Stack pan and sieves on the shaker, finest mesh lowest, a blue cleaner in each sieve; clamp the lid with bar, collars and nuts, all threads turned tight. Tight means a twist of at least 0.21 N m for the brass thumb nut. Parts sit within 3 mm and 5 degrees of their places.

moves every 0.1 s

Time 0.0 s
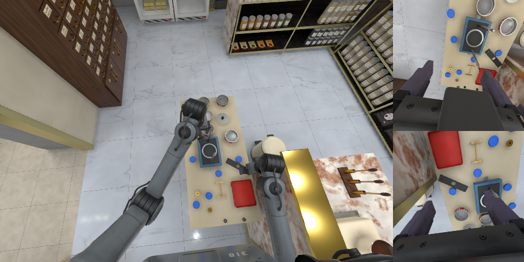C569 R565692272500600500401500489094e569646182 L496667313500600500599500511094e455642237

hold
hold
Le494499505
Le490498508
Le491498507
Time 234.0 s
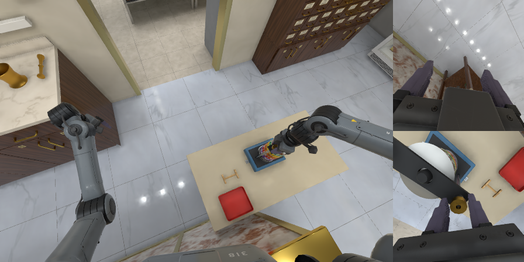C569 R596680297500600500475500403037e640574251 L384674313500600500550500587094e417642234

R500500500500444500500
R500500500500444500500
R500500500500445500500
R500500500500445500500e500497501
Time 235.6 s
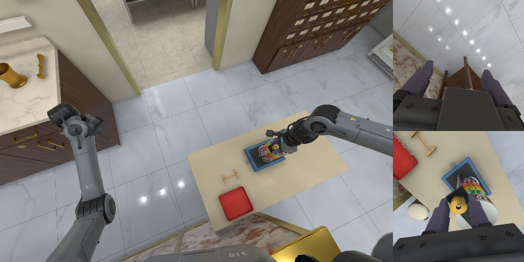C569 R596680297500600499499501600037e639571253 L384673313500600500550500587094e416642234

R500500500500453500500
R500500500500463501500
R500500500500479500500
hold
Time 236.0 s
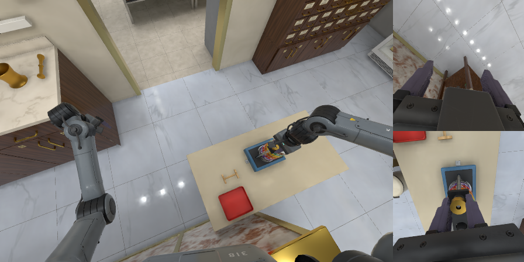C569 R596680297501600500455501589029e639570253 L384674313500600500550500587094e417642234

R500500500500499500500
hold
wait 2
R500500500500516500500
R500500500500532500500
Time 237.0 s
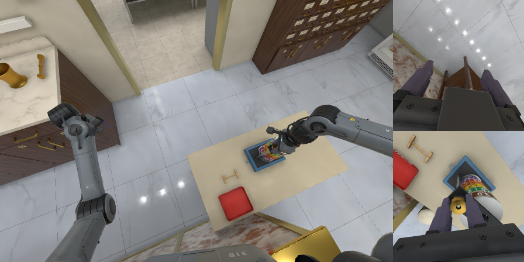C569 R596680297500600499537500593029e639571253 L384674313500600500550500587094e417642234

R500500500500556500500
R500500499500556500500
R500500499500556500500
R500500499500555500500
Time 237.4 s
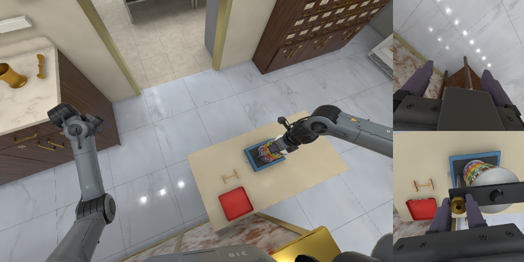C569 R596680297500600500594500533029e639572252 L384673313500600500550500587094e416642234

R500500499500555500500e500499500
R500500499500555500500
R499500499500555500500
R499500499500556500500
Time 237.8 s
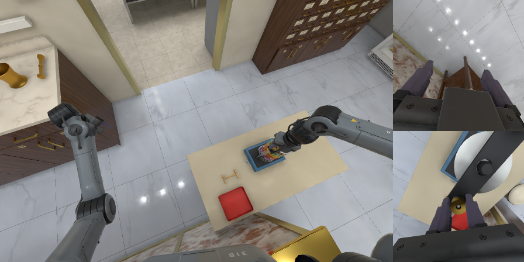C569 R596680297499600500587501451029e640573251 L384674313500600500550500587094e416642234

R499500499500556500500
R499500499500555500500
R499500499500555500500e500501500
R499500500500555500500
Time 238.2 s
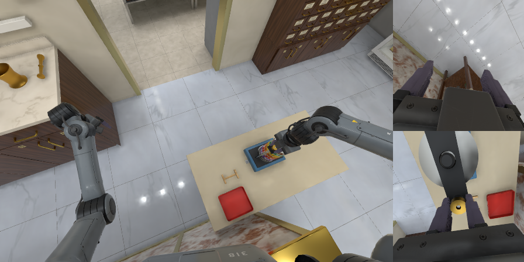C569 R596680297500600501520501402029e640574250 L384674313500600500550500587094e416642234

R499500500500555500500
R499500500500555500500
R499500500500555500500e499499502
R499500500500556500500
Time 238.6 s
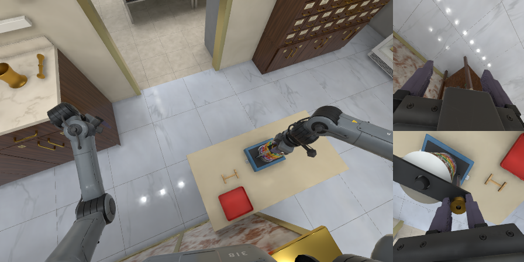C569 R596680297500600501440501420029e640574250 L384673313500600500550500587094e416642234

R499500500500555500500
R499500500500555500500
R499500501500555500500
R499500501500554500500
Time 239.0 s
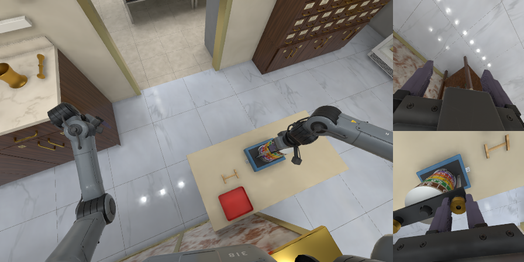C569 R596680297501600500400501492029e640576250 L384674313500600500550500587094e416642234

R499500501500547500500e499500502
R500500501500535500510
R500500501500506500508
R500500501500477500500
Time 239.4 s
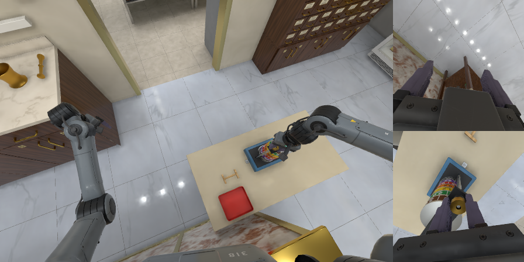C569 R596680297501600500407501537029e640576250 L384674313500600500550500587094e416642234

R500500501500458500500
R500500501500448500500
R500501500500445500500e501496500
R500500499500445500500
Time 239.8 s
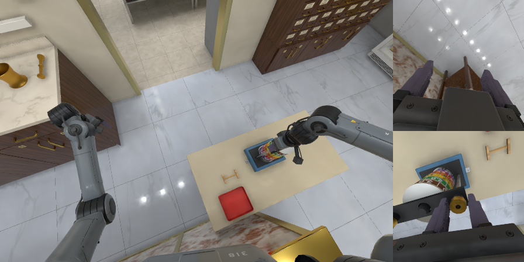C569 R596680297500600501406501465037e640575250 L384674313500600500550500587094e416642234

R500500500500445500500
R500500500499444500500
R500500500500445500500e499497502
R500500500500445500500
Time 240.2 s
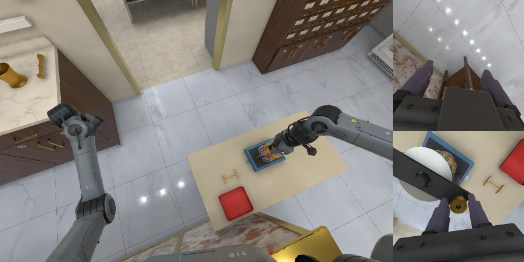C569 R596680297500600500465500407037e640574251 L384673313500600500550500587094e416642234

R500500500500445500500
R500500500500445500500
R500500500500445500500
R500500500500445500500e499495503
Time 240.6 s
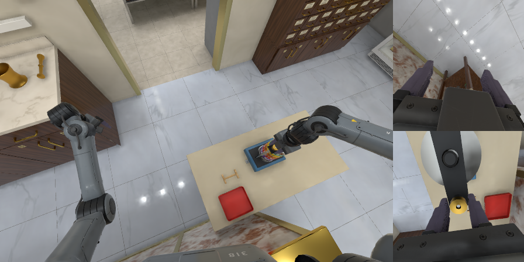C569 R596680297500600500547500412037e640574251 L384673313500600500550500587094e416642234

R500500500500444500500
R500499500500444500500
R500500499500445500500
R500500500500445501500
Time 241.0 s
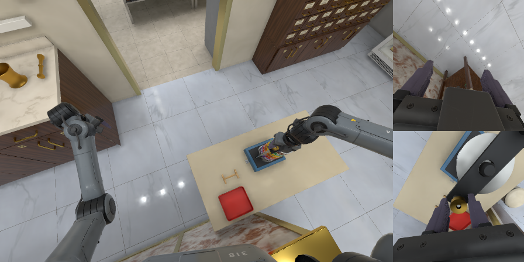C569 R596680297500600500597500477037e639572252 L384673313500600500550500587094e416642234

R500500500500445501500e499496502
R500500500500445500500
R500500500500445500500
R500500500500445500500
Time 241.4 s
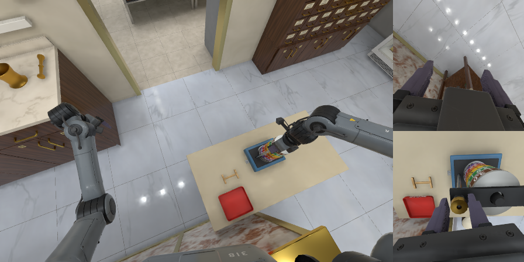C569 R596681297500600499581501558037e639572253 L384674313500600500550500587094e417642234

R501500500501445500500
R500500500500445500500e499495503
R500500500500445500500
R500500501500446500463
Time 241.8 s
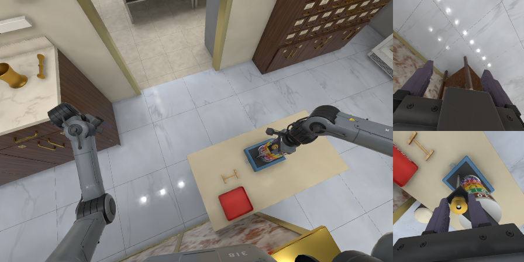C569 R596680297500600500510500599037e639570253 L384674313500600500550500587094e417642234

R500500499500453500500
R500500500500463500500
R500500500500479500500
hold
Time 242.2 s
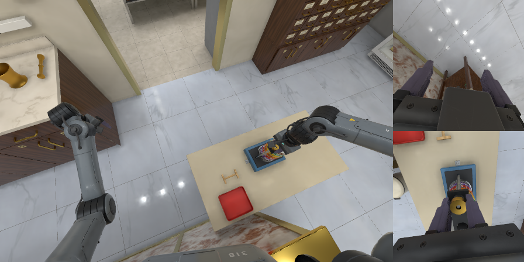C569 R596680297500600500456500590029e639570253 L384674313500600500550500587094e417642234

R500500500500499500500
hold
hold
hold
R500500500500516500500
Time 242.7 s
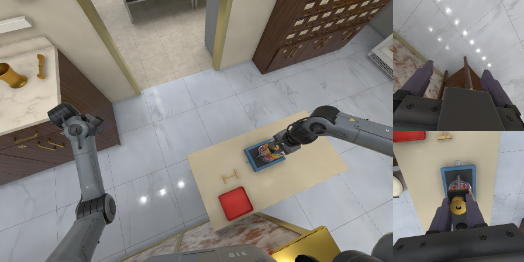C569 R596681297500600500459500591029e639570253 L384674313500600500550500587094e416642234

R500500500500532500500
R500500500500543500500e500499501
R500500500500551500500
R500500500500555500500
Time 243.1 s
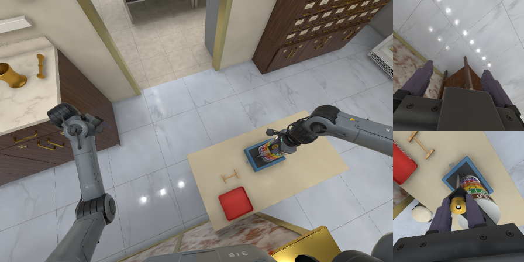C569 R596680297500600500527500596029e639570253 L384673313500600500550500587094e416642234

R500500500500556500500
R500500500500555500500
R500500500500555500500e501500499
R500500500500556500500
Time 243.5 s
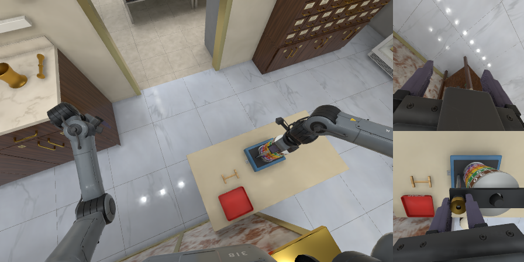C569 R596680297500600500590500543029e639571253 L384673313500600500550500587094e416642234

R500500500500555500500
R500500500500555500500
R499500499500555500500
R499500500500555500500e501499499
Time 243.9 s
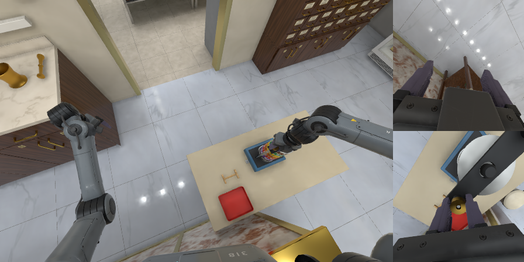C569 R596680297500600500592500460029e640573251 L384673313500600500550500587094e416642234

R499500500500556500500
R499500500500556500500
R499500500500555500500
R499500500500555500500
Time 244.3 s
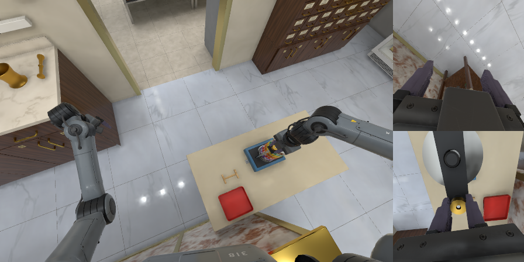C569 R596681297500600500531500405029e640574251 L384674313500600500550500587094e416642234

R499500500500555500500
R499500500500555500500e500498501
R499500500500556500500
R499500500500556500500
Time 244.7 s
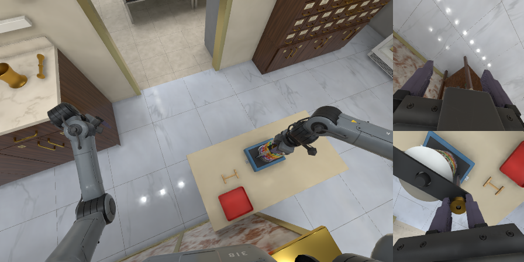C569 R596681297500600500448500415029e640574251 L384674313500600500550500587094e416642234

R499500500500555500500
R499500500500555500500
R499500500500555500500
R499500500500555500500e499499502
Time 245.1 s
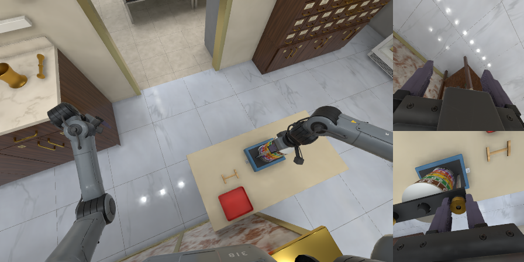C569 R596681297500600500402500482029e640576250 L384674313500600500550500587094e416642234

R499500500500554500500
R500500500500547500500
R500500500500535500510
R500500500500506500508
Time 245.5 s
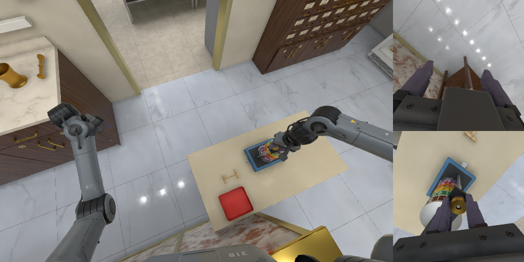C569 R596681297500600500409500541029e640576250 L384674313500600500550500587094e416642234

R500500500500476500500
R500500500500458500500
R500500500500449500500
R500500500500445500500e498498503
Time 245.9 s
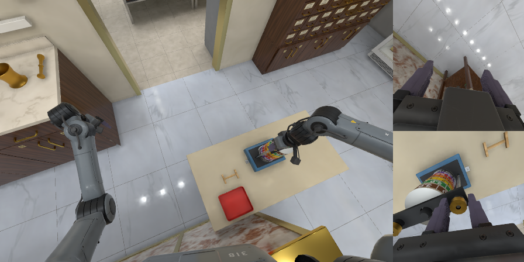C569 R596681297500600500403500476037e640576250 L384674313500600500550500587094e416642234

R500500500500444500500
R500500501500445500500
R500500500500445500500
R500500500500445500500e499495503
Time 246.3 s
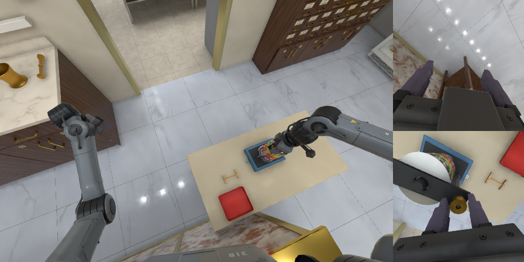C569 R596681297500600500455500411037e640575250 L384674313500600500550500587094e417642234

R500500500500445500500
R500499500500444500500
R500500499500445500500
R500500500501445500500
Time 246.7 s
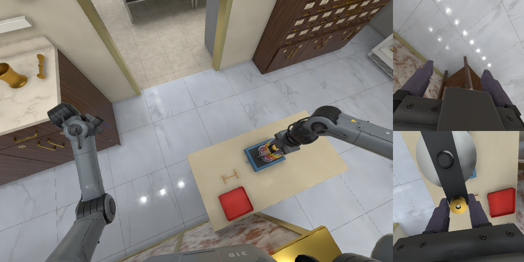C569 R596681297499600500537500407037e640574251 L384674313500600500550500587094e416642234

R500500500500445500500
R500500500500445500500e499498502
R500500501500445500500
R500500500500445500500
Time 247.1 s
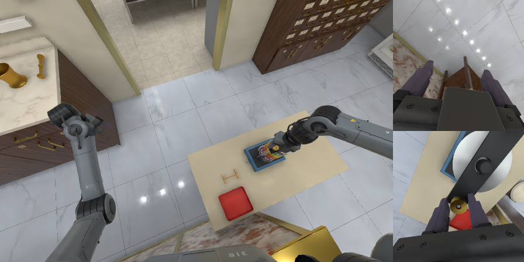C569 R596681297500600500594500466037e639573252 L384674313500600500550500587094e416642234

R500500499500444500500e499497502
R500500500500445500500
R500500501500445500500
R500500500500445500500e499495503
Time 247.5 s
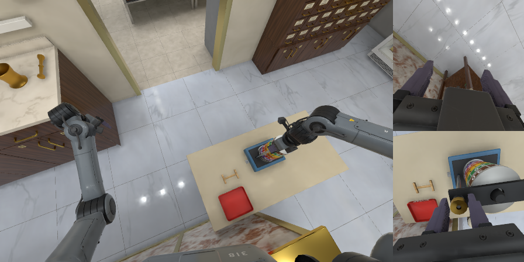C569 R596681297500600499587500549037e639573252 L384674313500600500550500587094e417642234

R500500499500445500500
R500500500500445500500
R500500500500445501500
R500500501500445501500
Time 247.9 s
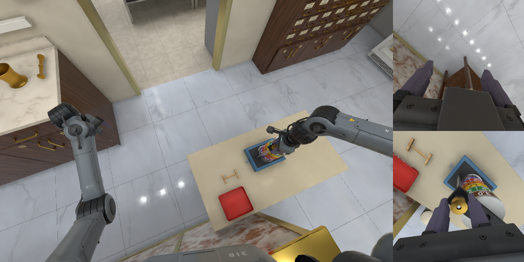C569 R596681297500600500521501598037e639571253 L384674313500600500550500587094e417642234

R500500500500446500463
R500500500500453500500e498496504
R500500500500463500500
R500499500500479500500
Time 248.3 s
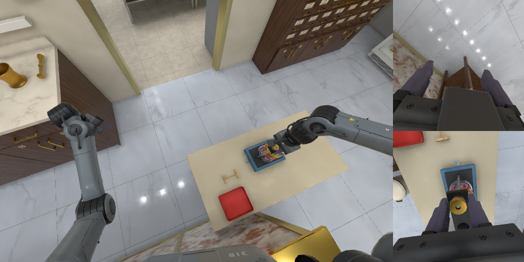C569 R596680297500600500458500591030e638569254 L384673313500600500550500587094e416642234

R500500499500493500500
hold
hold
R500500500500500500500
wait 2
R500500500500515500504
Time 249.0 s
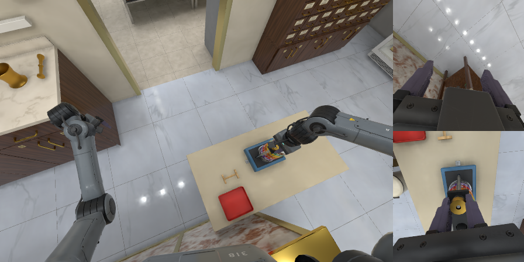C569 R596681297500600500459500591029e638569254 L384673313500600500550500587094e416642234

R500500500500532500500
R500500500500544500500
R500500500500552500500
R500500500500555500500e499501501
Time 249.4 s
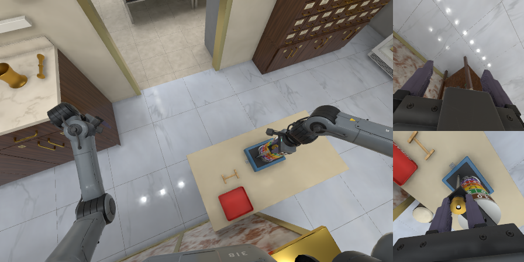C569 R596681297500600500528500596029e639571253 L384673313500600500550500587094e416642234

R500500500500556500500
R500500500500556500500
R500500500500556500500
R500500499500556500500
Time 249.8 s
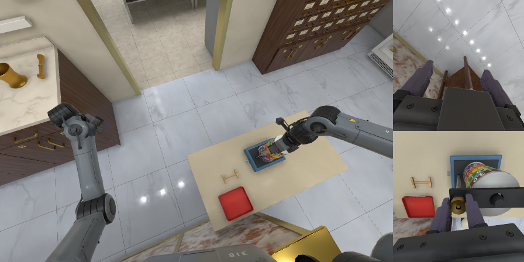C569 R596681297500600500591500541029e639572252 L384674313500600500550500587094e417642234

R500500499500555500500e500500500
R500500499500555500500
R499500499500556500500
R499500499499556500500
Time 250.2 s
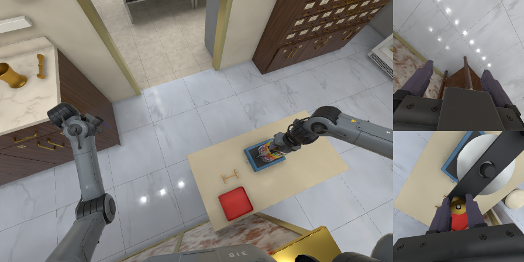C569 R596681297500600500591500458029e640572251 L384673313500600500550500587094e416642234

R499500499499555500500
R499500500500556500500
R499500500500556500500e500501500
R499500500500556500500
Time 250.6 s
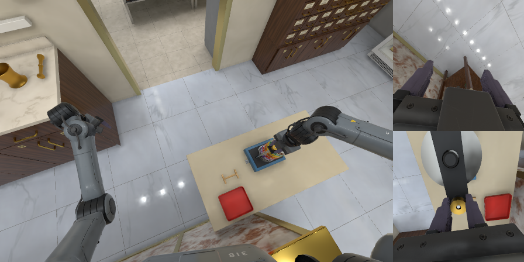C569 R596681297500600500528500404029e640574251 L384673313500600500550500587094e416642234

R499500500500555500500
R499500500500555500500e500501500
R499500500500556500500
R499500500500556500500
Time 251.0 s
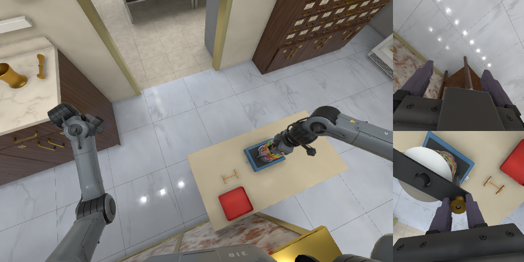C569 R596681297500600500446500416028e640575251 L384674313500600500550500587094e416642234

R500501500500556500500
R500501499500556500504e500501500
R500501499500553500500
R500501499500537500500
